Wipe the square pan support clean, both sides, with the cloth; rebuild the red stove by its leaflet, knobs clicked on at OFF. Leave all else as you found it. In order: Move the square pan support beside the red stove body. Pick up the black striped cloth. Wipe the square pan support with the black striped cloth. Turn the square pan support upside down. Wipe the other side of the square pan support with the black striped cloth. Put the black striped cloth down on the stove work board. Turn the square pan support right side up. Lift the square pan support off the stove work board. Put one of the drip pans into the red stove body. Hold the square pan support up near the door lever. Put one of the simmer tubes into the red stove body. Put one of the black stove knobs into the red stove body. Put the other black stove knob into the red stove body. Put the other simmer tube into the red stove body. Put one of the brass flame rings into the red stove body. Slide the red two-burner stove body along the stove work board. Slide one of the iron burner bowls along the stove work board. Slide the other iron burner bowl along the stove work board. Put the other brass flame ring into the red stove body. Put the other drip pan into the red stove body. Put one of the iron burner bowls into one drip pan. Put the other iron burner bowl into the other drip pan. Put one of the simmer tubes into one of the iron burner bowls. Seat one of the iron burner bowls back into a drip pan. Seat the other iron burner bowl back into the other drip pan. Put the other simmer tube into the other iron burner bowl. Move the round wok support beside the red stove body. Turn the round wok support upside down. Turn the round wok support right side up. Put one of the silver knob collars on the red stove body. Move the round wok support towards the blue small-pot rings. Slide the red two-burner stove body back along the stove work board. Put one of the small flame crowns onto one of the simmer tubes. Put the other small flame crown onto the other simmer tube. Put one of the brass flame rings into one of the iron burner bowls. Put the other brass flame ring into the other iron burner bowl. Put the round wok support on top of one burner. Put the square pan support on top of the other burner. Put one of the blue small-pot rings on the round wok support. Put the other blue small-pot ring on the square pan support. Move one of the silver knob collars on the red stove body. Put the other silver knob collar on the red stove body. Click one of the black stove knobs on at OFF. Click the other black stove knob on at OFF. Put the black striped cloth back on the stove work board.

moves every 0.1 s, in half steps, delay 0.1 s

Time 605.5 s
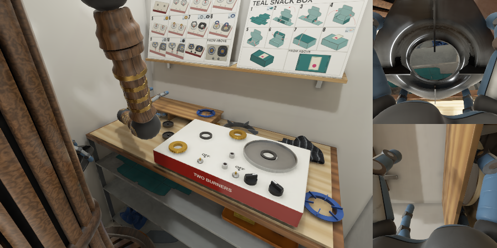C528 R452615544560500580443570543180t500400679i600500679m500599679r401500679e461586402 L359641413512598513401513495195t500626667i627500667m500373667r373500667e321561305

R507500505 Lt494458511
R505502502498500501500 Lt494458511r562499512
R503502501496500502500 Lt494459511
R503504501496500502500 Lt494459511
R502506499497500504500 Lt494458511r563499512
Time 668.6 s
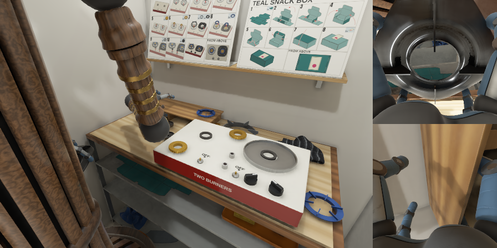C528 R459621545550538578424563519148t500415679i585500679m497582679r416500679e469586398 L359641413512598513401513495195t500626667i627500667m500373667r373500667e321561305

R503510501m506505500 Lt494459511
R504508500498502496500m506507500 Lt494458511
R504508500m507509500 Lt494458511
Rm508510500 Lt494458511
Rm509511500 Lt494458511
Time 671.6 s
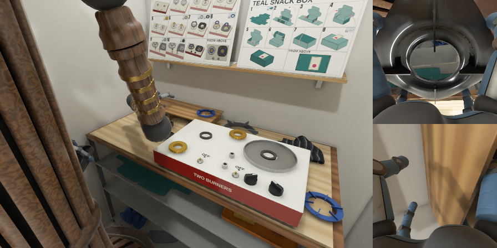C528 R458621547546538580423562514145t500415679i586499679m501580679r416500679e471586398 L359641413512598513401513495195t500626667i627500667m500373667r373500667e321561305

Rm516530492 Lt494458511
Rm515531492 Lt494458511
Ri498501500m515532492 Lt494458511
Rm515533492 Lt494458511
Rm515534491 Lt494459511
Ri497501501m515535491 Lt494459511
Rm515536491 Lt494458511
Rm514536491 Lt494458511
Rm514537490 Lt494458511
R487520497m514537490 Lt494458511
R486520498495496494500i497500500m514538490 Lt494459511
R487520500 Lt494459511
R488520499495496494500m514539489 Lt494458511
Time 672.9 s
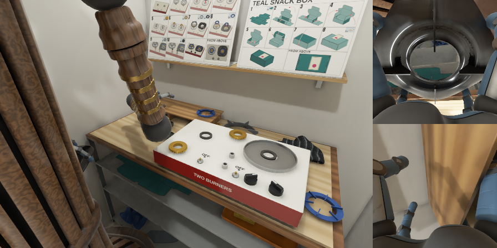C528 R458621547546538580423563514146t500415679i585500679m501581679r416500679e471586398 L359641413512598513401512495195t500626667i627500667m500373667r373500667e321561305

Rm513540489 Lt494458511
Lt494458511
Ri497500500m513541488 Lt494459511
Rm513542488 Lt494459511
Lt494458511
Rm513543487 Lt494458511
Ri497500501m513544487 Lt494458511
Lt494458511
Rm513545486 Lt494459511
Lt494459511
R487520497496496493500m512546485 Lt494458511
R485520497 Lt494458511
R487520496 Lt494458511
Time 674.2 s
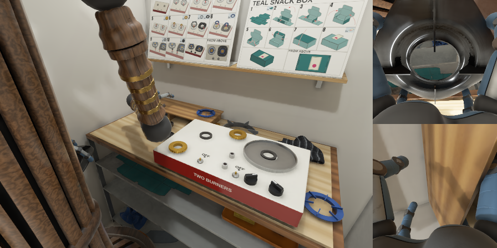C528 R457621547545538581423562514150t500415679i585500679m499585679r416500679e471586398 L359641413512598513401512495195t500626667i627500667m500373667r373500667e321561305

R484522495m514543486 Lt494458511
R483522493 Lt494459511
R483522493495494494500i497500500m515542486 Lt494459511
Lt494458511
R486522494 Lt494458511
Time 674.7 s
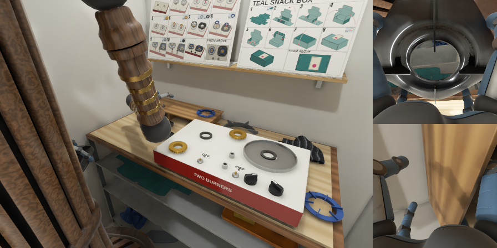C528 R457621547545538581423562514152t500415679i584500679m498586679r416500679e470586397 L359641413512598513401512495195t500626667i627500667m500373667r373500667e321561305

Lt494458511
Rm516540486 Lt494458511
Rm517540486 Lt494459511
Rm517540487 Lt494459511
Ri498501500m517539487 Lt494458511
Ri499501500m518539487 Lt494458511
Lt494458511
Rm518538487 Lt494459511
Lt494459511
R487522496i499502501m519537488 Lt494458511
R485522497494492492500 Lt494458511
Lt494458511
R484522495495492494500 Lt494458511
Lt494459511
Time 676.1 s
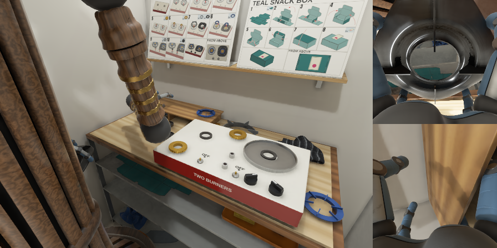C528 R456620547544537582423563513151t500415679i585499679m499586679r416500679e470586397 L359641413512598513401512495195t500626667i627500667m500373667r373500667e321561305

Rm519536488 Lt494459511
R488522495494494492500i498502500m520536488 Lt494458511
Lt494458511
Lt494458511
Rm520535488 Lt494458511
Lt494459511
Ri498502500m521535488 Lt494459511
Rm521534488 Lt494458511
Lt494458511
Lt494458511
R490522494i498502499 Lt494458511i433500513
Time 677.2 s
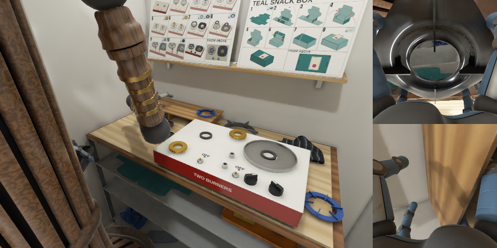C528 R456620547542537582423562512151t500415679i585500679m499586679r416500679e470587396 L359641413512598513401512495195t500626667i627500667m500373667r373500667e321561305

R492522493m521534488 Lt494459511
R492522488i497502500m521533489 Lt494458511
R492522484m522533489 Lt494458511
R490522480 Lt494458511
R488520477i500500501m522532489 Lt494458511
R486522473i502499500 Lt494458511
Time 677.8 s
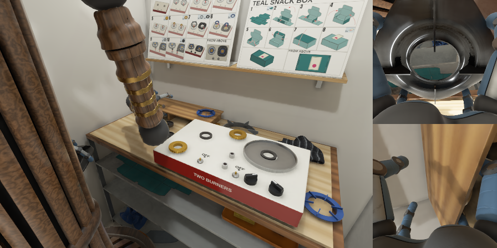C528 R455621546542537583422562512152t500415679i583502679m499586679r416500679e469587393 L359641413512598513401513495195t500626667i627500667m500373667r373500667e321561305

R485522472i502498500m523531489 Lt494458511
R485522472 Lt494458511
R484522472m523530489 Lt494458511i433499513
R484522472 Lt494458511
R483522471m523529490 Lt494458511
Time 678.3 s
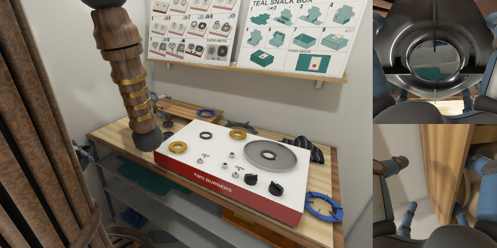C528 R453621540542537583422561512152t500415679i584500679m499587679r416500679e464589386 L359641413512598513401513495195t500626667i627500667m500373667r373500667e321561305

R485520472m524530490 Lt494459511
R484520472m524529490 Lt494459511
R485520474 Lt494458511
R485520476m524529490 Lt494458511
R489520479 Lt494458511
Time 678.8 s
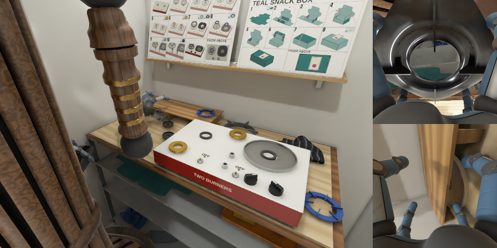C528 R450621535542537583422561512151t500415679i584500679m499586679r416500679e456591379 L359641413512598513401513495195t500626667i627500667m500373667r373500667e321561305

R491520482m524528490 Lt494459511
Lt494459511
Rm524528491 Lt494458511
Rm524528491 Lt494458511
Lt494458511
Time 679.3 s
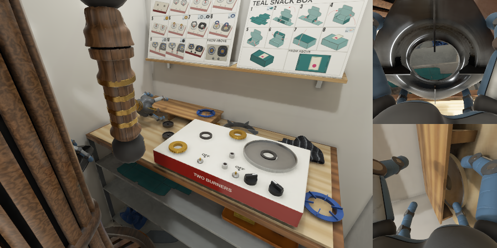C528 R449621532542537583422561511151t500415679i584500679m500585679r416500679e451591375 L358641413512598513401513495195t500626667i627500667m500373667r373500667e321561305

Lt494459511
Lt494459511
Lt494458511
Lt494458511
R497520495495498489500m523528492 Lt494458511
R496516493498498487500 Lt494458511
R496508493504500487500 Lt494459511
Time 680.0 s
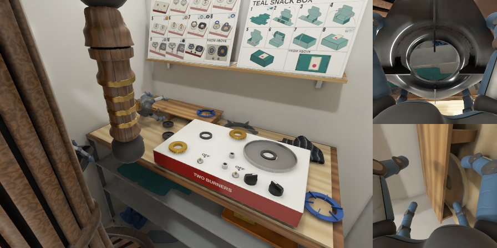C528 R449620532541537583422561511151t500415679i584500679m501585679r416500679e450591375 L359641413512598513401513495195t500626667i627500667m500373667r373500667e321561305

R495502491509500487500m522526492 Lt494459511
R495496489512500487500m519524492e463498476 Lt494458511
R495492489512500487500m518521492 Lt494458511
R493494490510498488500m516518492 Lt494458511
R495498491507498492500m511513494 Lt494458511
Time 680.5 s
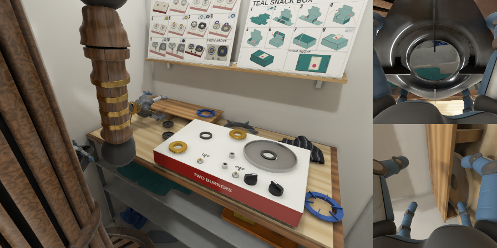C528 R449617531544526586425563520160t500415679i584500679m512595678r416500679e444591370 L359641413512598513401513495195t500626667i627500667m500373667r373500667e321561305

Rm507509495 Lt494458511
Rm504506497 Lt494458511
Rm502503498 Lt494458511
Rm501501500 Lt494459511
Rm500499500 Lt494459511
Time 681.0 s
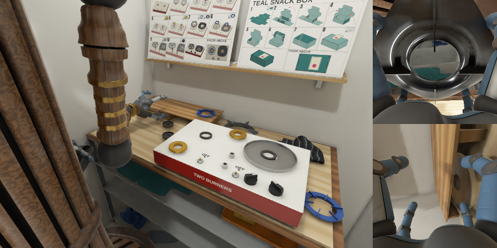C528 R448616530545521587426564523162t500415679i584500679m515597676r416500679e442591369 L358641413512598513401513495195t500626667i627500667m500373667r373500667e321561305

Rm498497501 Lt494458511
Rm497495501 Lt494458511
R499500498m496494502 Lt494458511
Rm491493502 Lt494458511
Rm490494502 Lt494458511
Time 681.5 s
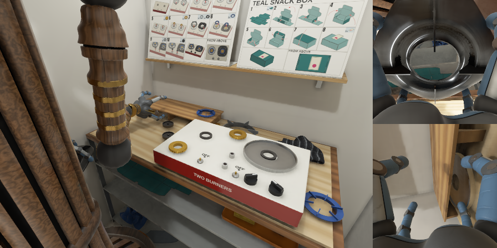C528 R448617530544522587427564521157t500415679i584500679m511592677r416500679e441591368 L358641413512598513401513495195t500626667i627500667m500373667r373500667e321561305

Rm492495501 Lt494458511
Lt494458511
Lt494458511
Lt494458511
Rt500498500i503500500m500502500r497500500 Lt494459511
R495498496501500497500t500492500i508500500m500507500r492500500 Lt494459511
R492498493503498496500t500490500i510500500m500510500r490500500 Lt494458511
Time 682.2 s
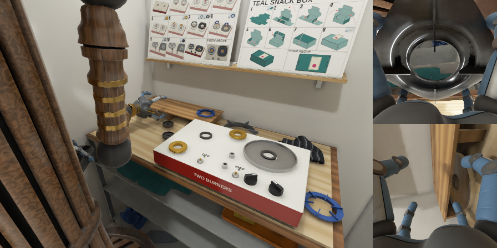C528 R448616530544522587427565521151t500415679i585500679m500585679r415500679e441591368 L359641413512598513401513495195t500626667i627500667m500373667r373500667e321561305

R482500487506498495500t500493500 Lt494458511
R474498480509498491500 Lt494458511
R468498476511496490500 Lt494458511
R465500475511496490500 Lt494458511
R468504478512496489500 Lt494458511
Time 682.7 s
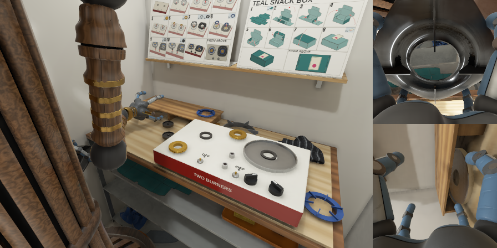C528 R442616527543514589431568523170t500405679i594500679m500595679r406500679e438590364 L358641413512598513401513495195t500626667i627500667m500373667r373500667e321561305

R471506483514496488500 Lt494458511
R476512488515498490500 Lt494458511
R480512492514498493500 Lt494458511
R486510494512498496500 Lt494459511
R491506496508498498500 Lt494459511i433500513m501566512
